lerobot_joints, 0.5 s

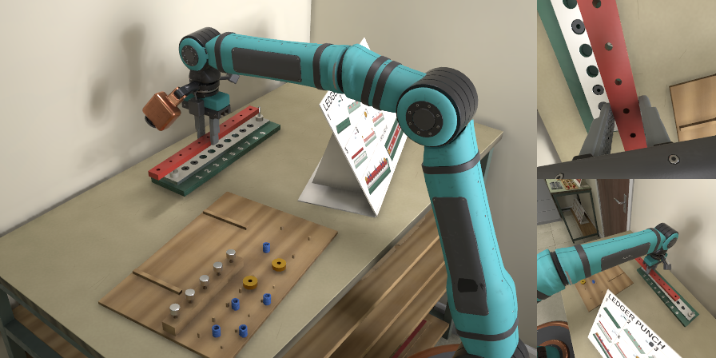R joints -4 15 81 0 84 -90, 812 60 119, 0 1 -100, -100 -8 0, 30. Base. Camera -143 1001 878, 53 -65 -55, -78 -63 0
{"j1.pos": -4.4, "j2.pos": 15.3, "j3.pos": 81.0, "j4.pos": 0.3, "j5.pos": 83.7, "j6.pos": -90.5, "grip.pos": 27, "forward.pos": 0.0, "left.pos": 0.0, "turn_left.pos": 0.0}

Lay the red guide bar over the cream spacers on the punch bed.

{"j1.pos": 2.5, "j2.pos": 20.6, "j3.pos": 75.4, "j4.pos": 0.3, "j5.pos": 83.9, "j6.pos": -96.4, "grip.pos": 0, "forward.pos": 0.0, "left.pos": -0.1, "turn_left.pos": 0.0}
